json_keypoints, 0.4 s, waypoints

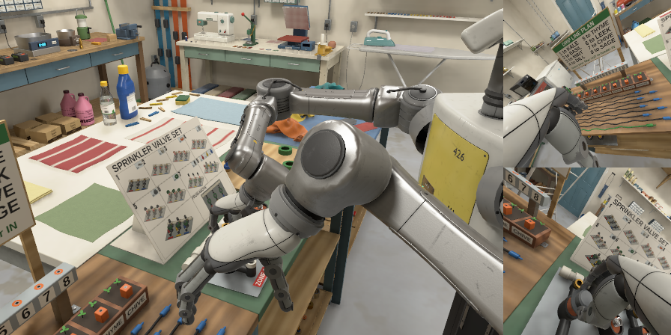R 589 -105 939, 0 -1 -100, 84 -55 0, 26, tips 15 28 134, 26 69 135, 7 71 135, -11 46 60. L 560 335 1178, 0 0 -100, -100 0 0, 104, tips 9 10 133, 25 -112 135, 7 -113 135, -11 -113 131. Base. Camera 560 716 1567, -4 -89 -46, -100 4 1
{"right": {"points": [588.9, -104.6, 1059.1, 569.5, -92.8, 939.1, 607.8, -117.9, 939.2], "thumb": [14.9, 28.0, 133.8], "index": [26.2, 69.5, 135.3], "middle": [6.8, 70.6, 135.1], "ring": [-10.9, 46.4, 60.0]}, "left": {"points": [560.3, 334.8, 1298.4, 498.2, 334.8, 1178.6, 621.9, 334.8, 1178.3], "thumb": [8.8, 9.9, 133.1], "index": [24.9, -112.5, 134.8], "middle": [6.5, -112.6, 135.3], "ring": [-11.3, -113.2, 131.3]}, "base": [0.0, 0.0, 0.000]}

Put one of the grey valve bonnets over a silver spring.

{"right": {"points": [588.9, -104.6, 1044.5, 575.9, -97.0, 924.5, 601.3, -113.8, 924.5], "thumb": [13.0, 41.8, 130.7], "index": [25.3, 63.7, 133.9], "middle": [6.6, 63.7, 132.8], "ring": [-10.9, 45.8, 60.2]}, "left": {"points": [560.2, 334.6, 1298.4, 498.2, 334.7, 1178.5, 621.9, 334.7, 1178.4]}}
